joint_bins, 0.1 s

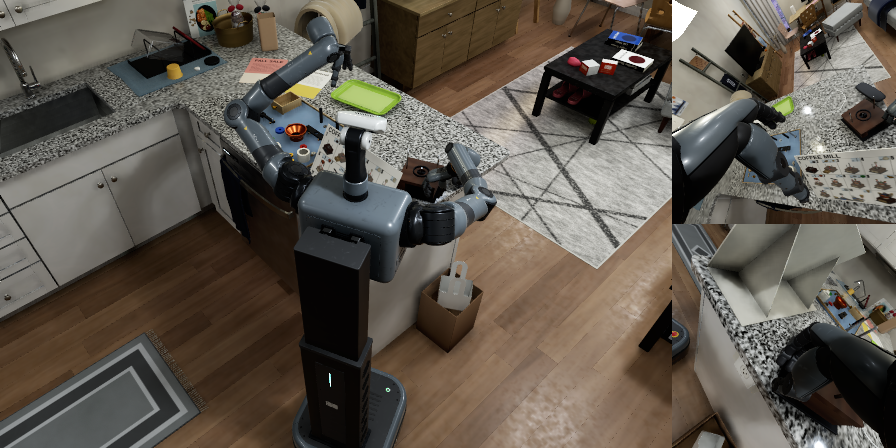R joints 59 30 -54 53 100 -68 -73, 644 -98 73, 0 1 -100, -5 100 1, 19, tips 16 29 124, 25 65 125, 6 65 124, -14 66 121. L joints 82 82 -36 110 87 -98 47, 543 255 585, 0 0 -100, -100 0 0, 96, tips 17 13 122, 29 -106 123, 6 -107 125, -18 -107 121. Torso joints 840. Base. Camera -921 -389 1494, 63 29 -71, 40 -92 -2

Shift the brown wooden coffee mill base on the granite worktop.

125 133 127 140 127 130 133 52 128 128 128 128 128 128 128 128 128 128 128 128 128 128 128 129 128 128 128 255 128 128 128 128 128 128 128 128 128 128 128 128 128 128 128 128
